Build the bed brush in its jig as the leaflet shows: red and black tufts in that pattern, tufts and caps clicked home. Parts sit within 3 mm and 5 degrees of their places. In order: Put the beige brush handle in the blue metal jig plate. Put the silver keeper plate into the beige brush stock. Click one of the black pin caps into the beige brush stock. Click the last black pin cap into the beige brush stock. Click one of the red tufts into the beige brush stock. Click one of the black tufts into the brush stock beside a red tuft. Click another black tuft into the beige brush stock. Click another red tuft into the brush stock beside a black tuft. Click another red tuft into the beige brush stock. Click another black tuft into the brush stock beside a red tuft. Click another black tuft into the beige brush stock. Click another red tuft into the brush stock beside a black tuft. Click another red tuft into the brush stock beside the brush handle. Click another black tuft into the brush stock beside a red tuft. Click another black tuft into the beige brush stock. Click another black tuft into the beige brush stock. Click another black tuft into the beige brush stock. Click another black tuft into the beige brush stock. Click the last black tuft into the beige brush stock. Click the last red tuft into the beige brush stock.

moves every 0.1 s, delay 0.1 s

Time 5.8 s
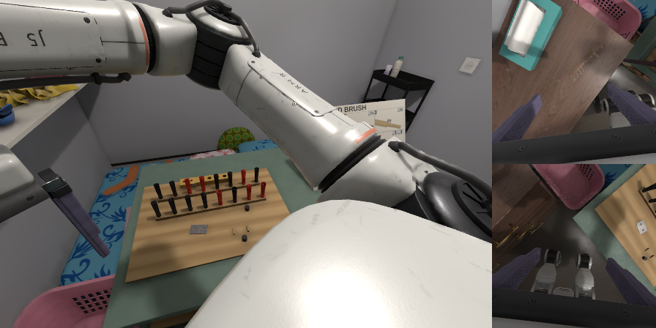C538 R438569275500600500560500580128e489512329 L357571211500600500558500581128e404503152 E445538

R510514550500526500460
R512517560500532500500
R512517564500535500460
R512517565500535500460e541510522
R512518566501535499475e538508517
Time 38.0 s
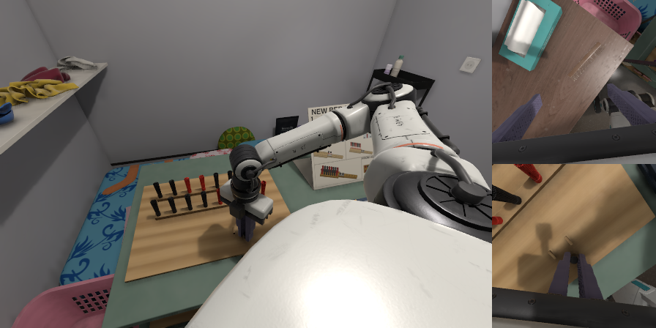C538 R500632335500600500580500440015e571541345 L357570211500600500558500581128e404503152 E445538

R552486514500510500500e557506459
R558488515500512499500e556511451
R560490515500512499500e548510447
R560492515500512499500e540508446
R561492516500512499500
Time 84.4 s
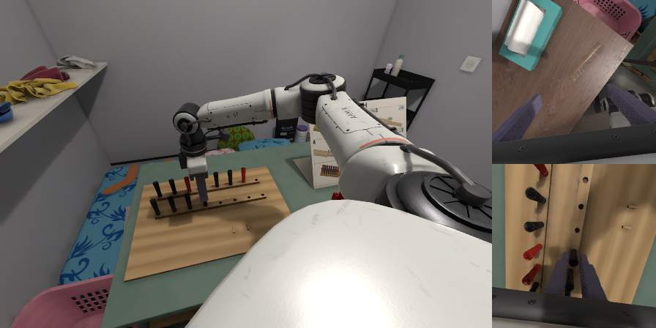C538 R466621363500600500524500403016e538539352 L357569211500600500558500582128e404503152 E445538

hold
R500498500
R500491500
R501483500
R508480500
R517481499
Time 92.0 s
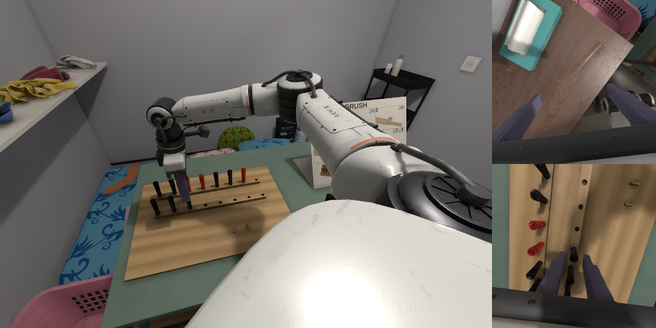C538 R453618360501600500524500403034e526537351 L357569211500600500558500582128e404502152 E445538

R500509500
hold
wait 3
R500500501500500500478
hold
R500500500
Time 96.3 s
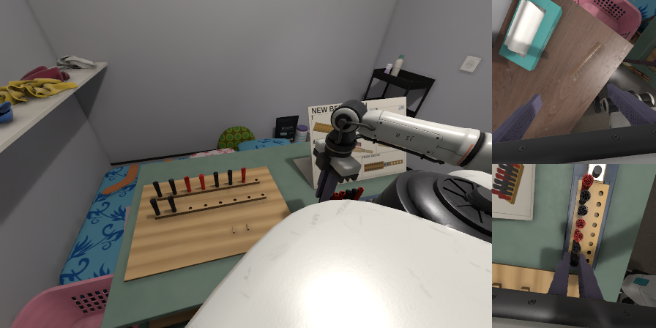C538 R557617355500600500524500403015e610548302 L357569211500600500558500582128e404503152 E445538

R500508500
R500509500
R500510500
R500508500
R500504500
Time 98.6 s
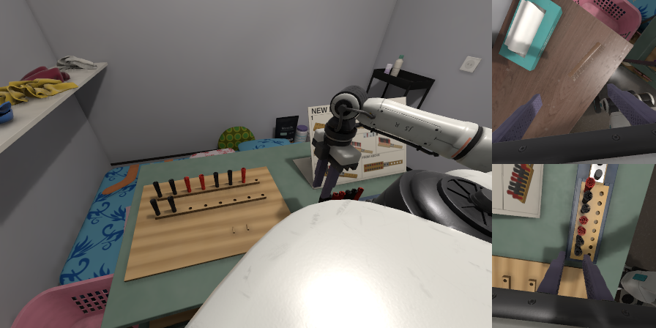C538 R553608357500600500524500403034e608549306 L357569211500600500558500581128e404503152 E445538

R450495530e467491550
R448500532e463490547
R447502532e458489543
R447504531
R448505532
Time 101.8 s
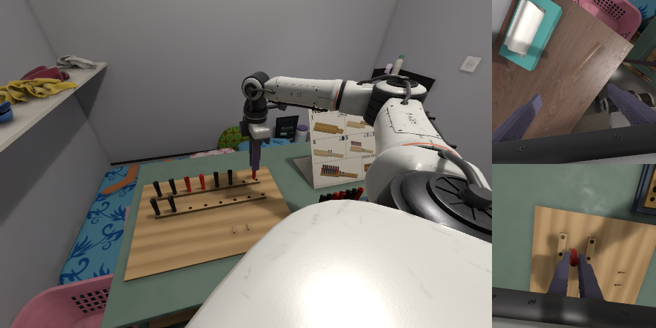C538 R509608383500600501524501403016e570539345 L357569211500600500558500582128e404502152 E445538

R550497463e549511465 Le500500500
R551499464e547514460
R550501464e543513456
R549503465e538511453
R544505469e530510455
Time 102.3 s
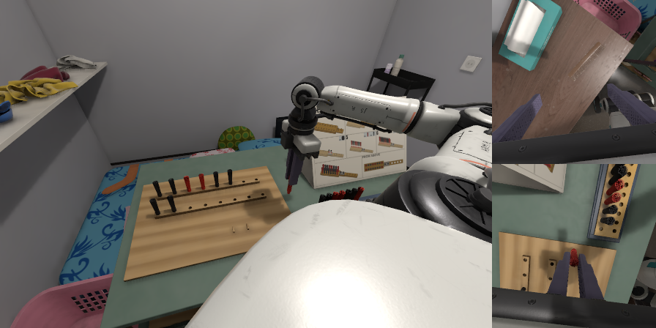C538 R534607365500600501524501403016e597544324 L357569211500600500558500582128e404502152 E445538

R535509474
R524512483
R511513492
R503511497
hold
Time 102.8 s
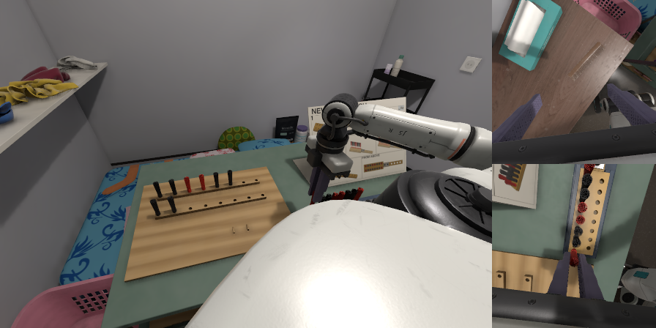C538 R550613353500600500524500403016e608548306 L357570211500600500558500581128e404503152 E445538

hold
hold
hold
R503501501500500500490
R505502502
R504504501
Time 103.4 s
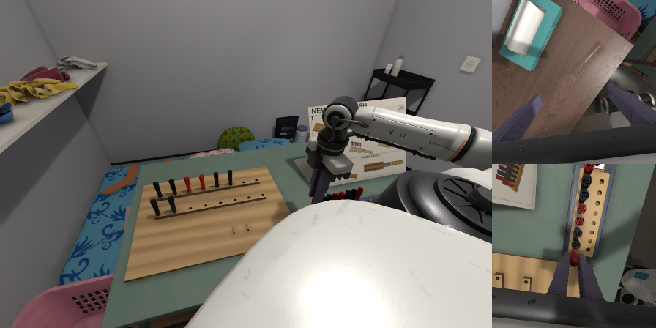C538 R551614353500600500524500403016e608548305 L357570211500600500558500582128e404503152 E445538

R501505500
R500506500
R500507501
R500508500e500505499
R500509500e500503500
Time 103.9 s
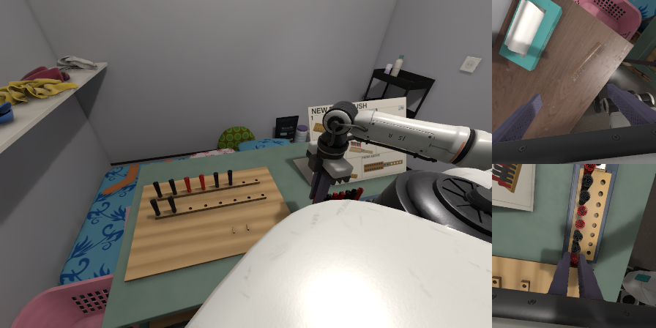C538 R552617353501600500524500403015e609547305 L357570211500600500558500582128e404503152 E445538

R500509501e500502500
R500509500e500501500
R500510500
hold
R500505500
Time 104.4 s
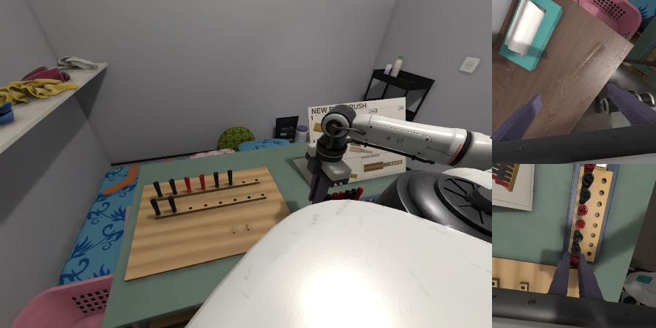C538 R552618354501600500524500403015e608548306 L357569211500600500558500581128e404503152 E445538

R500501500
R500500500
hold
hold
R500500500500500500519
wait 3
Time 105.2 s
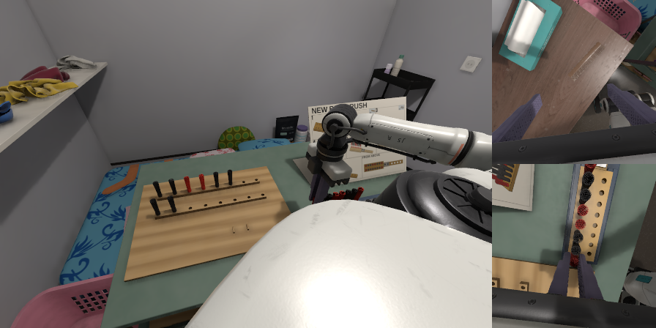C538 R551618353501600500524500403015e609548305 L357569211500600500558500582128e404503152 E445538

hold
hold
R500498500
R500490500
R499482500
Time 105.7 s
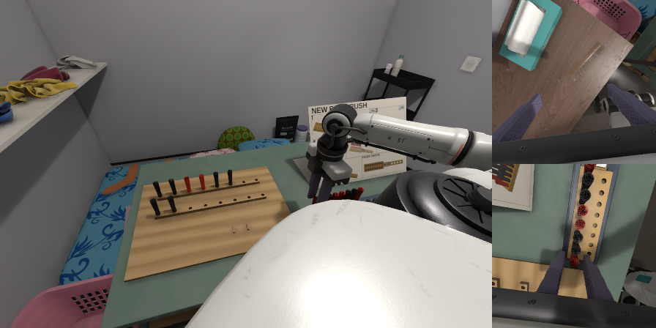C538 R552618353500600500524500403034e609548305 L357569211500600500558500581128e404503152 E445538

R493479502
R484479505e492501517
R466484511e483497534
R448490517e472491549
R439495519e462489554
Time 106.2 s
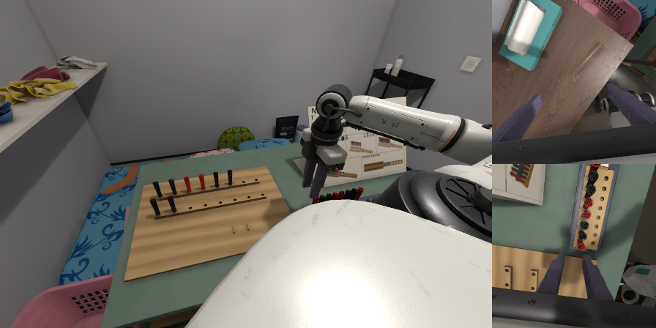C538 R543607356500600501524501403034e604546313 L357569211500600500558500582128e404502152 E445538

R436497520e454487552
R435500520
R435501521
R435502521
R435502520
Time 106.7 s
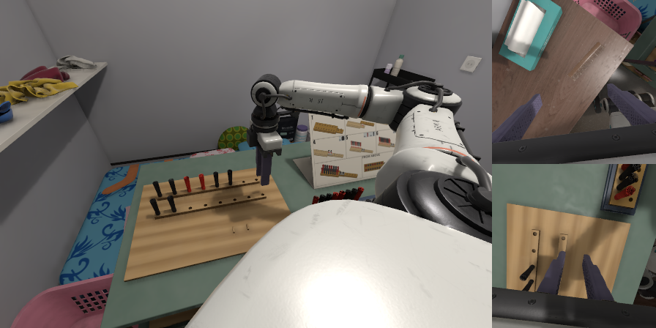C538 R509606367501600500524499403034e578539341 L357569211500600500558500581128e404502152 E445538

R435503521e438490521
R436504521e437491515
R439506520e438497509
R446509518e443500503
R460512514
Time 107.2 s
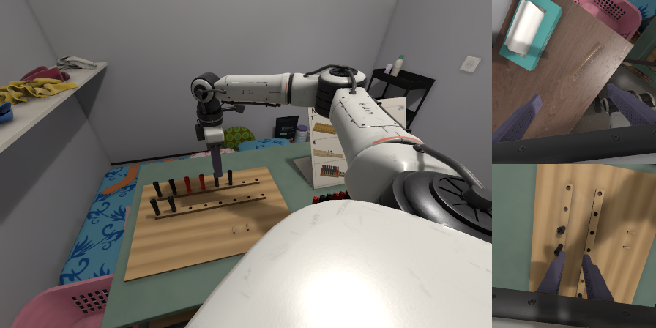C538 R477608377501600499524499403034e542535352 L357569211500600500558500581128e404502152 E445538

R475514510
R489514506
R498512503
R501514501
R501515501500501501500
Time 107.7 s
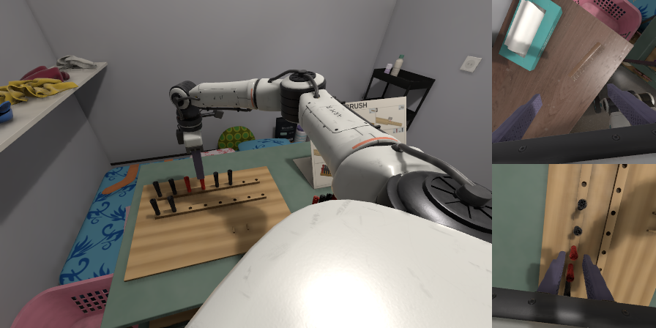C538 R461615383501600500524500403034e528537352 L357569211500600500558500582128e404502152 E445538

R500514501
R500511500
R500506500
hold
hold
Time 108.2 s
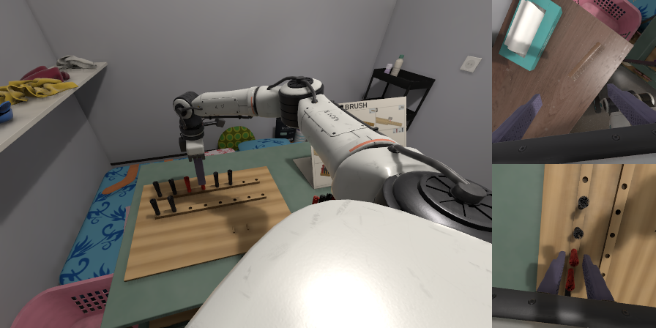C538 R461621383500600500523500403034e528540352 L357569211500600500558500582128e404502152 E445538

hold
R500500500500500500478
hold
hold
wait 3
R500494500
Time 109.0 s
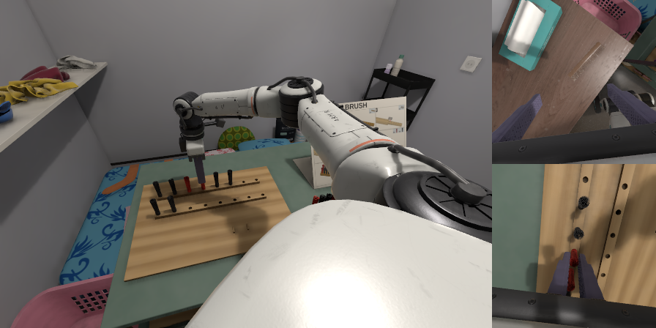C538 R461621383500600500523500403016e528540352 L357569211500600500558500582128e404503152 E445538

R500484500
R503468499
R508451498
R521446496
R538452492
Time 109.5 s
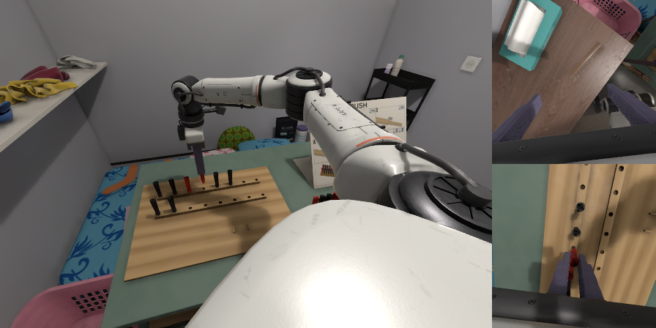C538 R462607382500600500523500403016e531535352 L357569211500600500558500582128e404502152 E445538

R552467488
R562483486
R566493486
R567497486
R567498485
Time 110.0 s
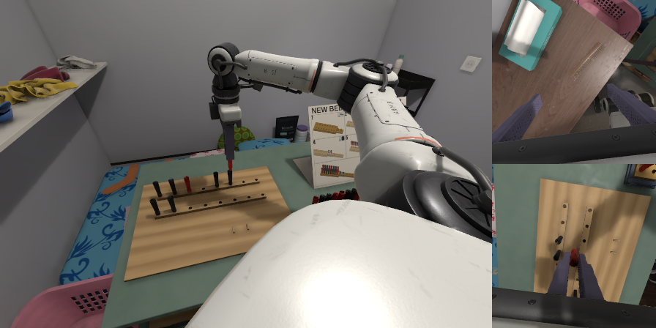C538 R491591376499600501523501403016e561534348 L357569211500600500558500582128e404503152 E445538

R567498485
R567498485
R567499485e544522464
R567499485e540521461
R566499484e541509454
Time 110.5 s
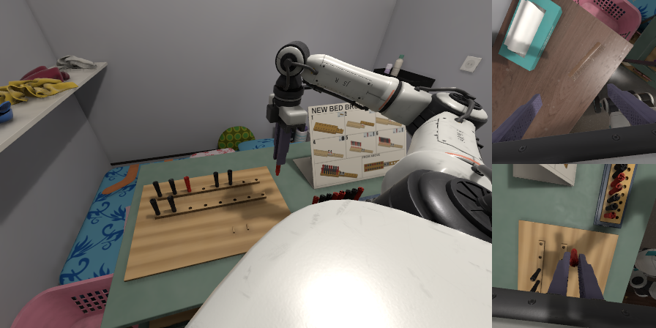C538 R527590368499600501523501403016e590543331 L357569211500600500558500582128e404503152 E445538

R567499485e539493449
R567498485e536481444
R567499485e529472442 Le500500500
R567501486e522479444
R561511487
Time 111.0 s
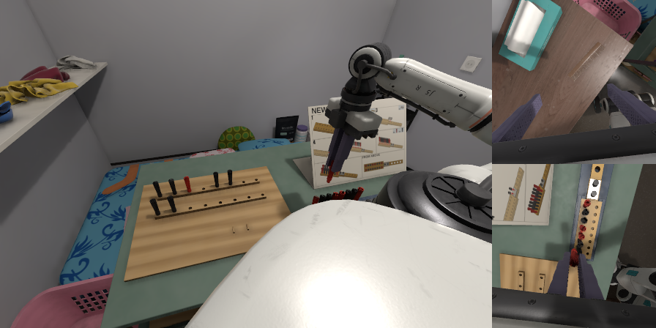C538 R564590359500600500523500403016e610539302 L357569211500600500558500581128e404503152 E445538

R553528489
R540540492
R523544495e502513483 Le501500500
R510538498e501513492
R503526500e500508498
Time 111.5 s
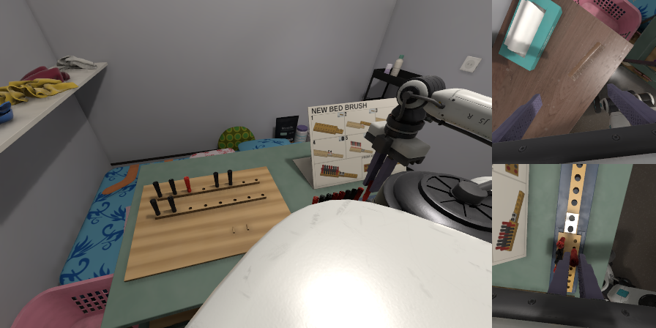C538 R589606353500600500523500403016e615541283 L357569211500600500558500582128e404502152 E445538

R500515500
hold
hold
hold
hold
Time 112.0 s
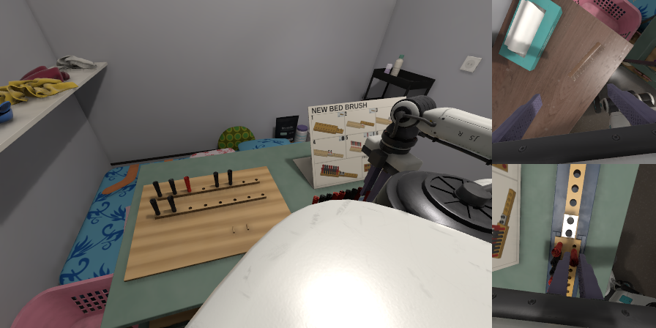C538 R589613353500600500523500403016e615543283 L357569211500600500558500581128e404502152 E445538

R503501501500500500490
R506502502
R504503501
R501505500
R500506500
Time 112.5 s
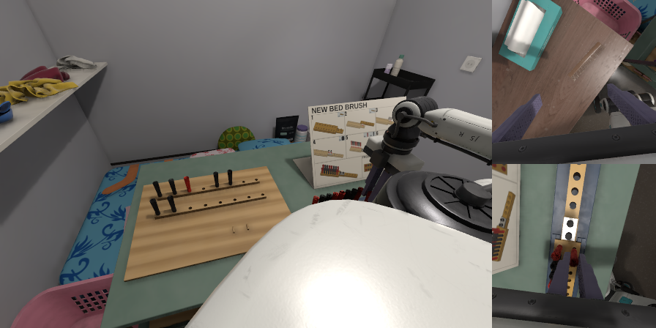C538 R591614354500600500523500403015e615543283 L357569211500600500558500582128e404502152 E445538

R500507500
R500508500
R500509500
R500509500
R500509500
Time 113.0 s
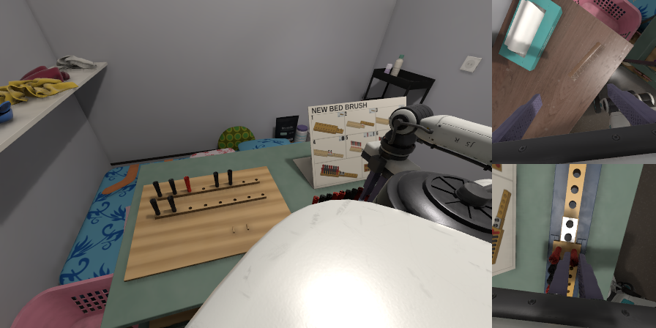C538 R591618354500600500523500403015e615544283 L357569211500600500558500582128e404502152 E445538

Re500506498
hold
R500504500
R500500500
hold
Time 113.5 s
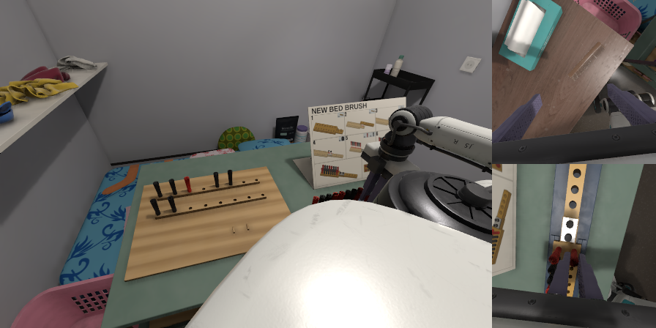C538 R591618354500600500523500403015e615545283 L357569211500600500558500581128e404502152 E445538

hold
R500499500
hold
R500500500500500500511
hold
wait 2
